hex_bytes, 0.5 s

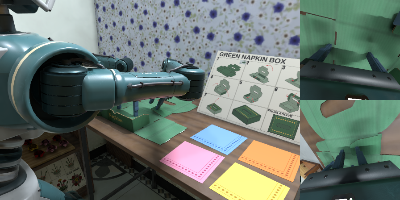R 18 383 919, -31 90 30, 65 43 -63, 34. L -110 407 909, 0 100 1, 71 0 -70, 110. Base. Camera 421, 0 37 93, 100 1 0

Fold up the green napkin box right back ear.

7FF8147BF7BB8067FDB18800800800800800800000800800800
